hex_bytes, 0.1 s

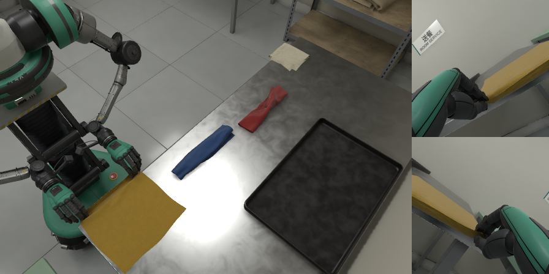R -421 1037 400, 52 71 -48, 52 -71 -48, 0, tips 17 47 121, 23 57 126, 5 54 124, -12 51 121, -27 53 110. L -273 1037 559, 51 71 -49, -53 71 47, 0, tips 14 -41 125, 22 -51 126, 4 -50 125, -13 -47 122, -28 -48 109. Base. Camera 1042, 0 82 57, 100 0 0

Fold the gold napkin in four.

80181F7DF815801800FFF8008008008008008008007F37F98008008008008008008037DC7DA7EB7FF800FFF800800800800800800800800800800800800800800800800800800
